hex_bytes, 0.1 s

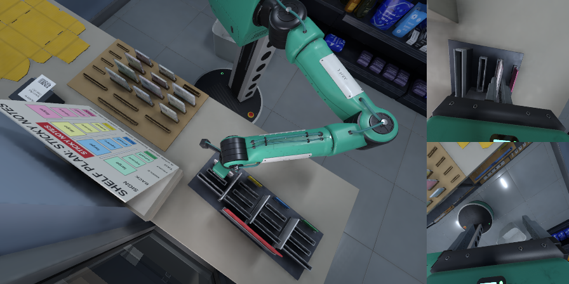R -343 455 999, 0 100 0, -51 0 86, 110. L 98 733 149, 0 100 0, 64 0 77, 7. Base. Camera 795, 7 94 32, 100 -8 0

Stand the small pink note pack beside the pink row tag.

8008008008008008000008077FE80080580A800CFA800800800
